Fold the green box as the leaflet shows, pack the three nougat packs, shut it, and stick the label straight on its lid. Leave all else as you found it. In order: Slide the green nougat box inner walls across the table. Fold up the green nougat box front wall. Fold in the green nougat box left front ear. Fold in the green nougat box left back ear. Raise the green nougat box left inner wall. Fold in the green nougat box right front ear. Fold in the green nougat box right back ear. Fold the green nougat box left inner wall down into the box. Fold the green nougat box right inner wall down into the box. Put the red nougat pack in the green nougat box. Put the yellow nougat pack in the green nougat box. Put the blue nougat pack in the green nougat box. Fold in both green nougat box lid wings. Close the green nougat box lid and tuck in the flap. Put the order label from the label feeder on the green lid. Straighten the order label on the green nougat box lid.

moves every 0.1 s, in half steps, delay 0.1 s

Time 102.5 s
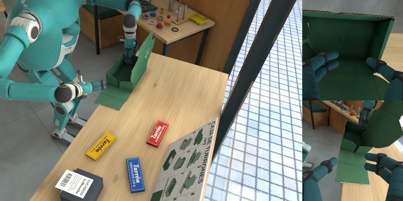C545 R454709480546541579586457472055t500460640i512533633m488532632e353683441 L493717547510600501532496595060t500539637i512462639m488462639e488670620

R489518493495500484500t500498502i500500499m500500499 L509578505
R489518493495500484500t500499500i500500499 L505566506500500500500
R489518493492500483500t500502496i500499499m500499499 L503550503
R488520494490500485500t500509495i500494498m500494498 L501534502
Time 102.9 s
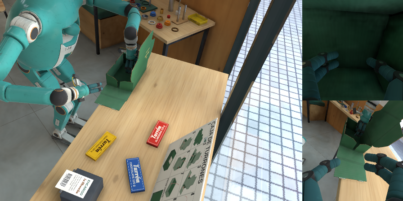C545 R452712478551539577580446475050t500464636i512531631m488531631e348688443 L495734547510600501532496595060t500539637i512462639m488462639e487678621

R488522494493500485500t500501497i500500501m500500501e480516511 L500524500
R489524496493500485500i500501501m500502501 L500522500
R494530499494500487500t500497498i500503501m500503501 L500520503i500499501
R499538506495500491500 Lt500500501i500498502
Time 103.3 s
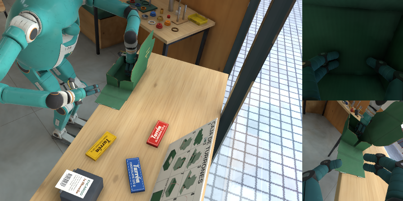C545 R449717477555538574573435478044t500469631i512530631m488530631e343692445 L495739547510600500532497595059t500539637i512463637m488462639e486681621

R502544509497500493500t500500499
R502544512497500493500 Li500498503
R502532509 Li500497503
hold
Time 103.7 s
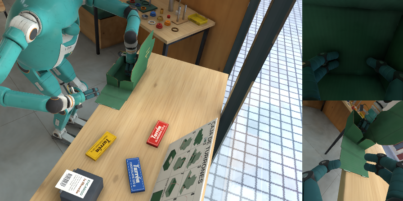C545 R449726479558536573568430480047t500467629i512531631m488531631e342699449 L495739547510600500532497595059t500539637i512463637m488462639e486681621

Li500497503
Lt500501502i500497504
Li500496504
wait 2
Li500495503
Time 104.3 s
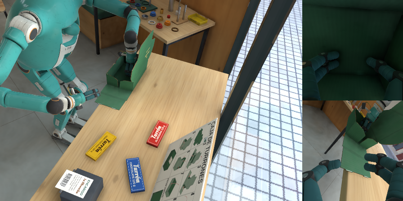C545 R449727479558536573568429481047t500467630i512531631m488531631e342700449 L495738547510600499532497595059t500539638i512463639m488462639e486681621

hold
Li500494504
Lt500502501
Li500493503
R503508500 Lt500502500i500493503
R504534505 Li500492503
R509554511500502500500
R525550508e522526508
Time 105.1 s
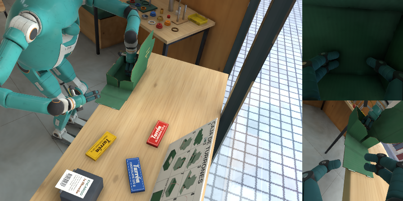C545 R449732480558536573568429481047t500467630i512531631m488531631e342702450 L495738547509600499532498595059t500539638i512463639m488462639e486681621

R541530503 Li500491503
R548506500 Lt500501500
R546484499500498497500 Li500490503
R530458502501496494500
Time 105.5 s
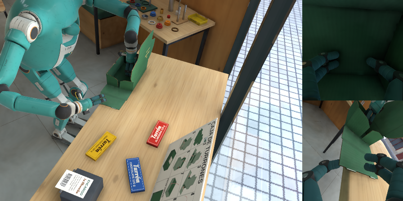C545 R458736481559535573567429480047t500467630i512531631m488531631e349706451 L495738547509600499532498595059t500539637i512463638m488462639e486681621

R514438504501494492500 L500520503
R510428510500492487500
R514428517499490483500e512488490 Li500490503
R517430525498488478500e518494493
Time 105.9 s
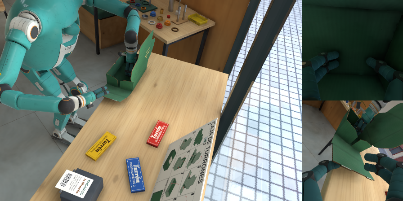C545 R461723483557531576563424484047t500467630i512531631m488531631e353705449 L495738547509600499532498595059t500539637i512463638m488462639e486681621

R519430531497488474500t500501500e524502498 Li500489504
R522436536496488473500e527510501
R524442545496488473500e532514505 Li500488504
R526450551497486471500t500502500e538518508
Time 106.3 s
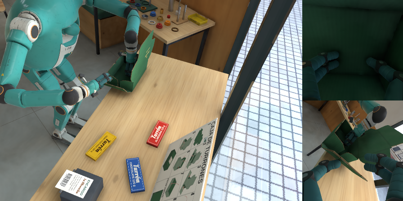C545 R465708490555523580548413491047t500467630i512531631m488531631e358705448 L495739547509600499532498595059t500539637i512463638m488462639e486681621

R527456556496486470500
R528464560493486469500t500502499
R526476558494486467500 Li500487504
R522506549497488464500 Lt500501500
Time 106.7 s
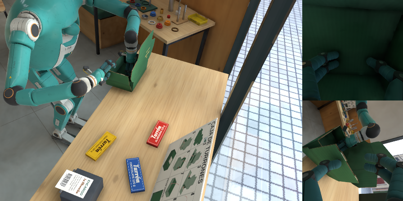C545 R470699503551514585527404500046t500469629i512531631m488531631e367709450 L495738547509600499532498595059t500539637i512463638m488462639e486681622

R513538536500490464500
R508560522501494469500t500499501
R504572512498496478500 Li500486504
R505574509489498493500t500498501 Lt500500501
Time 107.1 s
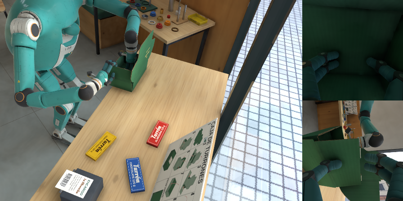C545 R472707509547503588503400501045t500469629i512531631m488531631e372721460 L495738547509600499532498595059t500539637i512463638m488462639e486681622

R505572509478498505500e499496496
R506562511469500512500t500497501i500484496e501474473 Li500485504
R506552513460500517500i500474495
R506550513454500519500t500495503i500466492 Lt500501500
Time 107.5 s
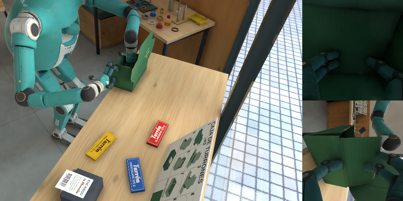C545 R473716512546517587504402517056t500472626i512560637m488531631e373721460 L495738547510600499532498595059t500538638i512462639m488462639e486681621

R504550512454500519500t500493505i500459489
R503548510457500519500t500491507i500453486 Lt500501499
R503552510457500519500t500491510i500450483
R504552512458500521500t500494508i500448483m500499503 Li500485503
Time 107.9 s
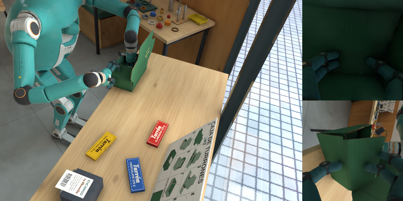C545 R474720514543549576515414548060t500470624i512562638m488532627e378708451 L495738547510600499532498595059t500538637i512462639m488462639e486681621

R504550515459500520500t500500508i500462499m500498504
R509518511462500513500t500505501i500502509m500497501 Lt500501500i500484504
R503516507460502514500t500506499i500515512
R505514506460502514500t500508496i500506499m500494499 Li500483504
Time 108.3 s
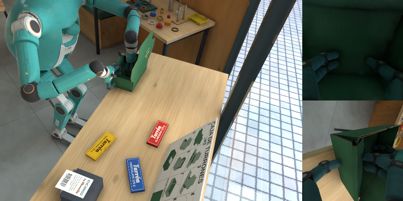C545 R474728516534576556525435572045t500467632i512528637m488530630e388700449 L495738547509600498532499595059t500538637i512463638m488462639e486681622

R505514506458500515500t500506497i500499494
R505514506458500515500i500497495
R504512505463500514500m500497500
R503508503478500508500 Li500482503
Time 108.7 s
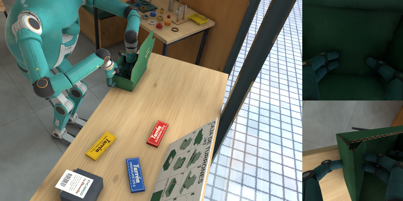C545 R475731516526592530530463588040t500472629i512531633m488526629e402694451 L495738547509600498532498595059t500538637i512463638m488462639e486681622

Rt500502500m500497500
hold
Rt500501501i500501500m500499501
Rt500500501i500502500 Li500481504
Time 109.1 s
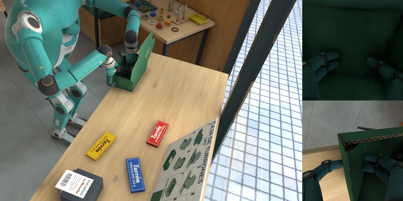C545 R475731516524594524531470590039t500472629i512531633m488525630e407692453 L495738547509600499532498595059t500538637i512463638m488462639e486681622

R501504502491502502500t500504499i500498499m500496499
R503508500477502506500t500505499i500497499m500495498
R503510500468500508500t500506498i500496498m500494498
R502508499468500508500t500506499i500496498m500495499
